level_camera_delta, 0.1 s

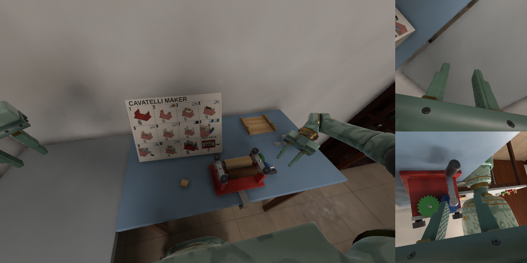R 369 494 281, -64 53 -55, 66 1 -75, 39. L -405 274 168, 1 100 1, -66 1 -75, 36. Base. Camera 591, 0 74 67, 100 0 0

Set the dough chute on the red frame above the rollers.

R512499510508473492505 L500500500 B500500500
